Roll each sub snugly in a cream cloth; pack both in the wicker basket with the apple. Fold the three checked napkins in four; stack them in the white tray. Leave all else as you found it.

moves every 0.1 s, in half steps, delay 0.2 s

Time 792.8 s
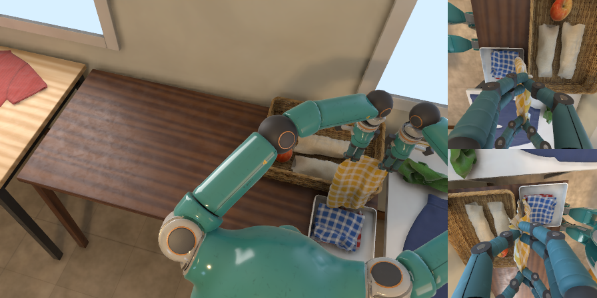C554 R627743414493600502471500404000t500488645i512502646m488502647e664704348 L600742422498600501529500596000t500511644i512501645m488498646e534679391

hold
hold
hold
hold
hold
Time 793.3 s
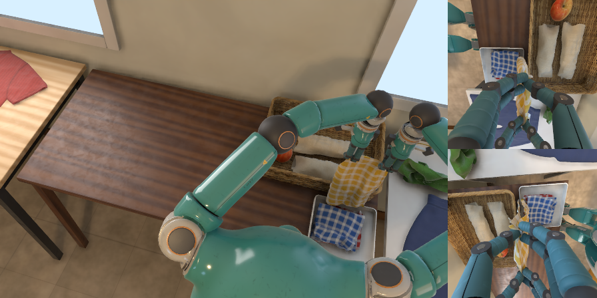C554 R627743413493600502471500404000t500488645i512502646m488502647e665704348 L600742422497600501529500596000t500511644i512501645m488498646e534679391

hold
hold
hold
hold
hold
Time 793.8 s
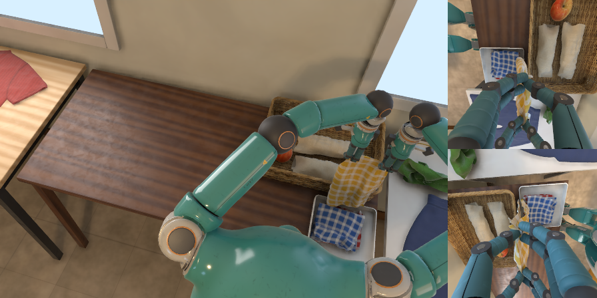C554 R627743413493600502471500404000t500488645i512502646m488502647e665704348 L600742422497600501529500596000t500511644i512501645m488498646e534679391

R498500496 L498500496
R496502491 L496502491
R496506486 L495506485
R496510484 L494510483
R496516486 L496516486
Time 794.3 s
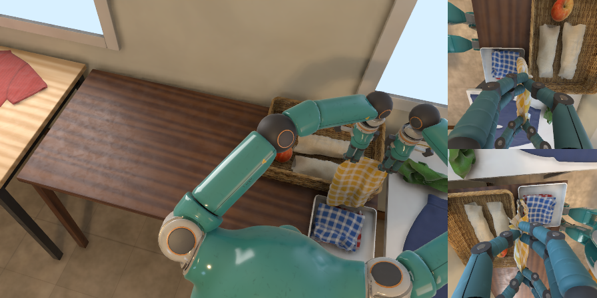C554 R626744412493600502471500404000t500488645i512502646m488502647e665704348 L600742420497600501529500596000t500511644i512501645m488498646e533678391

R497520489 L497520489
R497524489 L496524491
R496526486 L495524488
R493524480 L493524480e499488495
R493520473 L492522474
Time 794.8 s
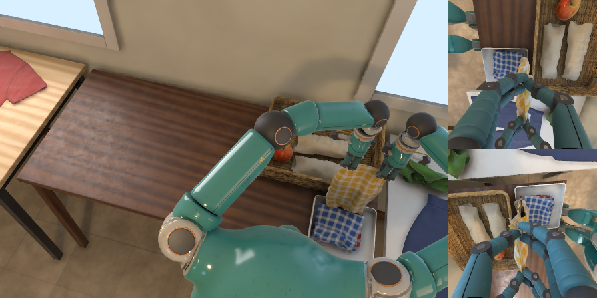C554 R625749409493600502471500404000t500488645i512502646m488502647e666706345 L599747417498600501529500596000t500511644i512501645m488498646e531676391

R491520467 L490520469
R489520464 L489520466
R489522464 L488522465
R490524464 L489524464
R490526464 L489526464
